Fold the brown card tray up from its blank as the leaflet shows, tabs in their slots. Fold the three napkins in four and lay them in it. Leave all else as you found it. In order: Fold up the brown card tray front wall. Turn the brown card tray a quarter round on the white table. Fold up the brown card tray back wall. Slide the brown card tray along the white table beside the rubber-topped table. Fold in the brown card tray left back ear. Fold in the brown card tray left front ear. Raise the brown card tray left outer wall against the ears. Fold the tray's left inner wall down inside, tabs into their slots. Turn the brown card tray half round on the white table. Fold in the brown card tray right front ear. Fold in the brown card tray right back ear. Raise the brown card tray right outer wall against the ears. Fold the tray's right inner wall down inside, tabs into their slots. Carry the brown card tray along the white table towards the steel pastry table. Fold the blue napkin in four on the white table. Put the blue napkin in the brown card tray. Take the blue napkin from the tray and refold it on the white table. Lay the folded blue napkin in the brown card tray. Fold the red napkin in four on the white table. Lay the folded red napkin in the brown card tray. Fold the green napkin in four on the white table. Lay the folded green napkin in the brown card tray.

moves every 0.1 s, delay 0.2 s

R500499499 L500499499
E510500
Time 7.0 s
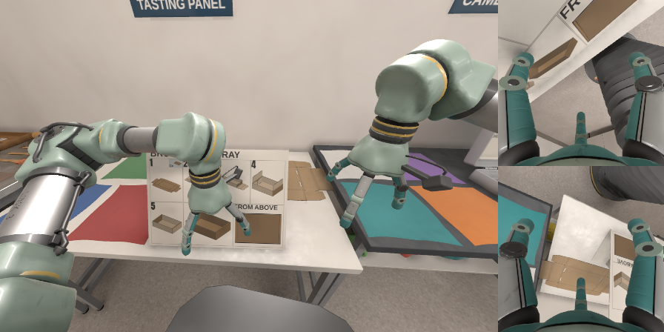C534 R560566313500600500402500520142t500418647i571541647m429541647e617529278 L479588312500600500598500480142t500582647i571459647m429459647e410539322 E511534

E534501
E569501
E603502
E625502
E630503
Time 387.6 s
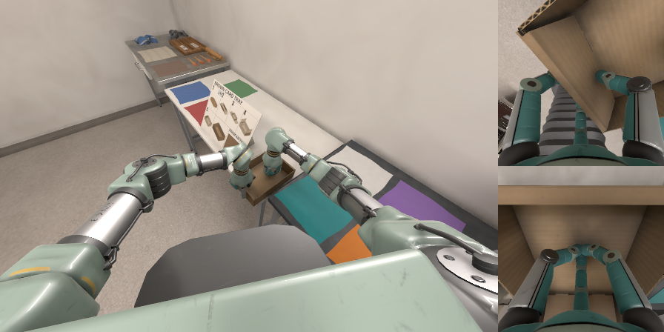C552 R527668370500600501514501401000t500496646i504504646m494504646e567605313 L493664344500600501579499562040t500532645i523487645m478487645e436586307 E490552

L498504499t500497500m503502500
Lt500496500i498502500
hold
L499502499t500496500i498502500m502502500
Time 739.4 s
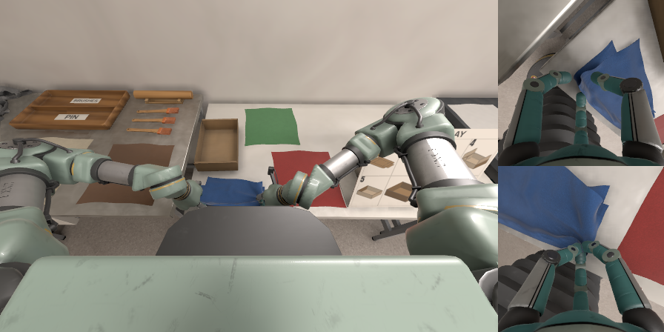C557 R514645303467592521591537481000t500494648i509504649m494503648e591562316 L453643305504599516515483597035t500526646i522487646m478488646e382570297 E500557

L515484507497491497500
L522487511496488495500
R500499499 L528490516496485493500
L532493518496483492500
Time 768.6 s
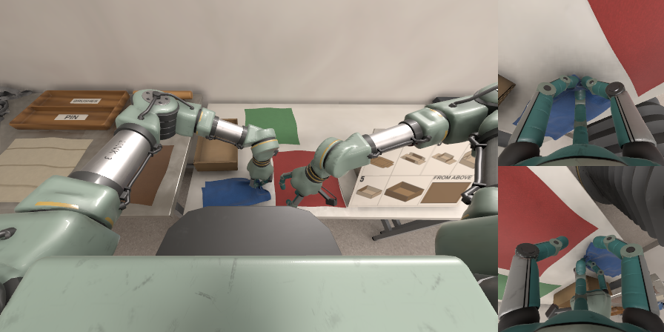C557 R536633307477597504406479474042t500470646i525514646m475514647e611543304 L510648325500600494598499481004t500509647i509493647m493494647e445562325 E500557

R488502500500497496500t500501500i500500501m500500501 L495497502484499491500
R486504500500497495500t500502500i498498500m503498500 L496497502484500491500
R484505500500497494500t500500502i502501502m498501502 L496497502484500491500
R483506501500497494500t500502500i496498499m504498499 L496496503484500491500
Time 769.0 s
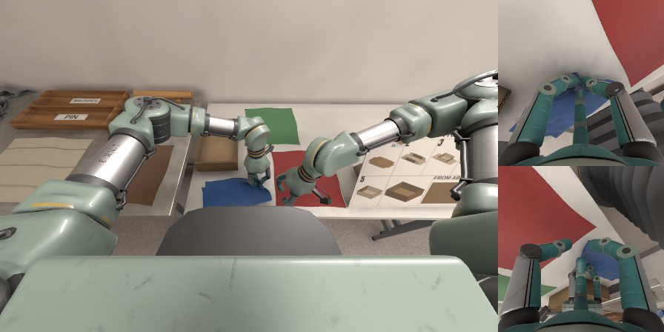C557 R532634307481598503406483472028t500476645i518511645m481511645e605543309 L509647326509597476598487483003t500509647i509494647m493494647e440566324 E500557

R482507501500497494500t500500501i501501501m499501501 L496496503485500491500
R481507501500497493500 L497497501489500494500
R481508501500497493500 L498498500
R481507501499497493500
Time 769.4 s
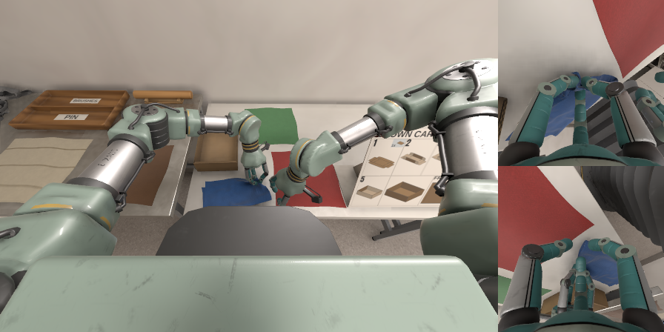C557 R528636307487599503406489468028t500477646i518511646m482511646e595543315 L509646326518589459596474487003t500509647i509494647m493494647e438570322 E500557

R483507501500497494500
R487504500500498496500
R493502499
hold
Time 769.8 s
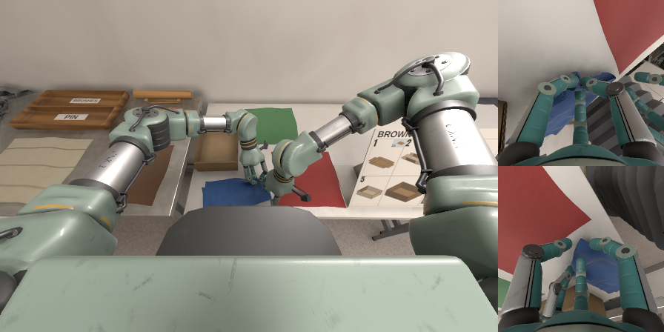C557 R522639308495600502406496465031t500476647i520512647m480512647e582543320 L508646326520586454595471488003t500509647i509494647m493494647e438571322 E500557

hold
hold
R498501500500494500500i501500500m499501500
R496504500500488500500
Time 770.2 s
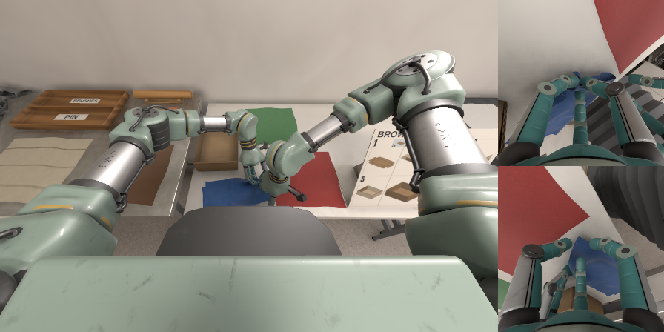C557 R520639308497600502407498464031t500476647i520512647m480512647e579543321 L508646326520586454595471488003t500509647i509494647m493494647e438571322 E500557

R494506501500483500500
R494507501500481500500
R494507502501481500500
R495508501501482500500
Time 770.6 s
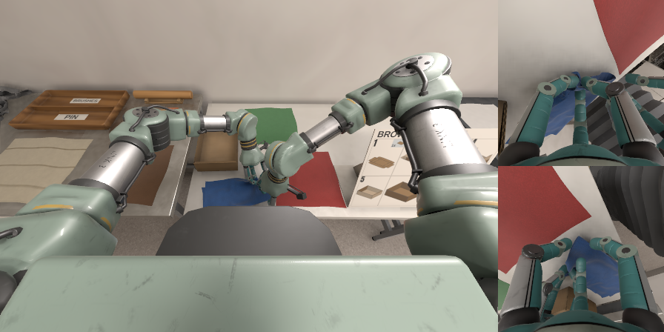C557 R519641309497600501411498455033t500476647i521512647m479512647e578544321 L508646327520586454595471488003t500509647i509494647m493494647e438571322 E500557

R496509500501487500500
R497510500
R497510500
R498510499
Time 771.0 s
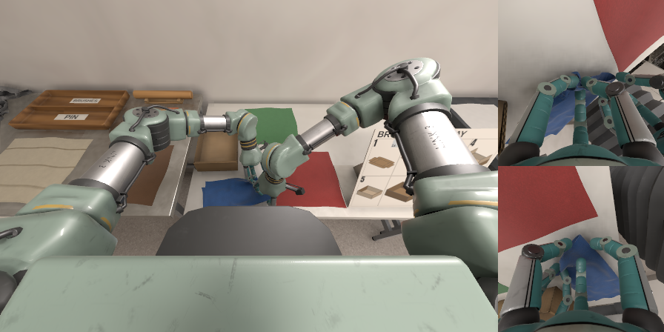C557 R518644309497600501422498438033t500476647i521512647m479513647e577546322 L508646326520586454595471488003t500509647i509494647m493494647e438571322 E500557

R498507499
hold
hold
hold
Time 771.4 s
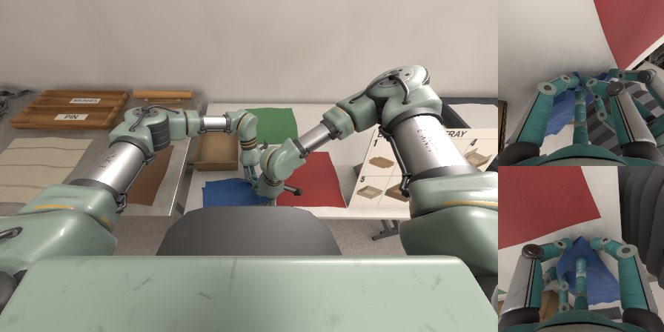C557 R517647310497600501423498436033t500476647i521512647m479513647e576550322 L508646326520586454595471488003t500509647i509494647m493494647e438571322 E500557

hold
R500500499
R500501499
R500502499
R500502499
R500502498
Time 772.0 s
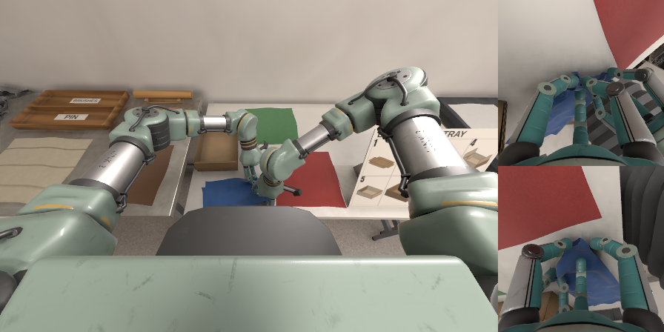C557 R517648310497600501423498436033t500476647i521512647m479513647e576550322 L508646326520586454595471488003t500509647i509494647m493494647e438571322 E500557

hold
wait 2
R500501499
Ri500501500
hold
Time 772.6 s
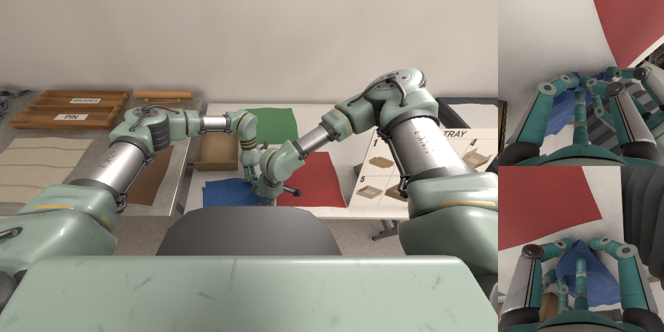C557 R517649310497600502423498436033t500476647i521512646m479513647e575551322 L508646327520586454595471488003t500509647i509494647m493494647e438571322 E500557

Rt500499500
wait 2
Rm500499500
Rt500504500i496498500m505497499
Rm505497500
Rt500505500
Rt500504500i496498500m504498500
Rt500504500i496498500m505497500
Rt500504500
